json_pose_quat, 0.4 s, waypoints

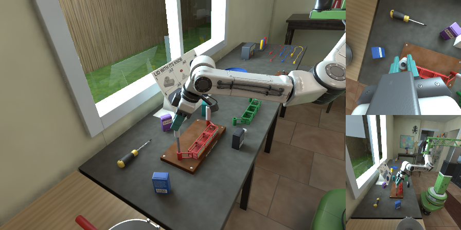R 728 581 194, 37 27 -89, 59 -81 0, 21. Base. Camera 302 997 622, 61 -58 -54, -73 -67 -10
{"arm": {"position": [0.728, 0.581, 0.194], "rotation": [0.072, -0.925, -0.299, -0.222], "gripper": 0.021}, "base": [0.000, 0.000, 0.000]}

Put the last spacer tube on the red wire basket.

{"arm": {"position": [0.727, 0.582, 0.133], "gripper": 0.000}}
